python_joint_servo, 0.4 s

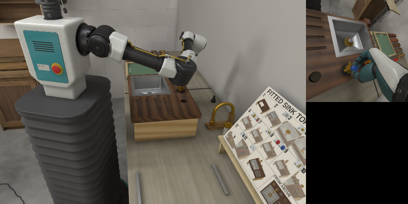R joints 9 69 97 93 -87 -57, 385 -473 239, -8 -16 -98, 41 90 -17, 14, tips 16 32 124, 23 63 125, 6 60 125, -10 43 56, -22 42 51. Torso joints 445. Base. Camera -757 -556 786, 82 18 -54, 22 -98 1
arm.servo_j([0.158, 1.202, 1.700, 1.620, -1.520, -0.990])
arm.gripper.move(0.014)
arm.move_thumb(0.016, 0.032, 0.124)
arm.move_index(0.023, 0.063, 0.125)
arm.move_middle(0.006, 0.060, 0.125)
arm.move_ring(-0.010, 0.043, 0.056)
arm.move_little(-0.022, 0.042, 0.051)
torso.move(0.445)
base.move(0.000, 0.000, 0.000)

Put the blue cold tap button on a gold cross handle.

arm.servo_j([0.150, 1.180, 1.682, 1.607, -1.512, -1.010])
arm.gripper.move(0.000)
arm.move_thumb(0.017, 0.048, 0.119)
arm.move_index(0.022, 0.054, 0.122)
arm.move_middle(0.006, 0.052, 0.122)
arm.move_ring(-0.011, 0.042, 0.056)
